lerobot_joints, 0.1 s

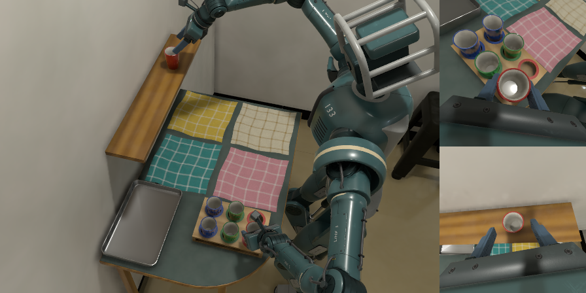R joints 119 38 -115 79 91 -54 35, 663 -222 1190, 63 9 -77, 15 -99 1, 73. L joints 54 93 -111 132 35 -10 10, 261 259 862, 38 -52 -77, -81 -59 -1, 55. Torso joints 459. Base. Camera 239 876 2064, 14 -61 -78, -97 -26 2
{"right_j1.pos": 118.7, "right_j2.pos": 37.6, "right_j3.pos": -114.6, "right_j4.pos": 79.1, "right_j5.pos": 91.3, "right_j6.pos": -54.5, "right_j7.pos": 34.5, "right_grip.pos": 66, "left_j1.pos": 53.7, "left_j2.pos": 93.2, "left_j3.pos": -111.5, "left_j4.pos": 131.9, "left_j5.pos": 35.3, "left_j6.pos": -9.5, "left_j7.pos": 10.2, "left_grip.pos": 50, "t1.pos": 459.3, "forward.pos": 0.0, "left.pos": 0.0, "turn_left.pos": 0.0}

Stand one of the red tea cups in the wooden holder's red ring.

{"right_j1.pos": 117.3, "right_j2.pos": 37.0, "right_j3.pos": -114.7, "right_j4.pos": 78.2, "right_j5.pos": 90.7, "right_j6.pos": -53.4, "right_j7.pos": 34.6, "right_grip.pos": 66, "left_j1.pos": 54.5, "left_j2.pos": 92.2, "left_j3.pos": -113.3, "left_j4.pos": 130.8, "left_j5.pos": 30.2, "left_j6.pos": -8.8, "left_j7.pos": 14.9, "left_grip.pos": 47, "t1.pos": 459.3, "forward.pos": -0.1, "left.pos": -0.1, "turn_left.pos": 0.0}
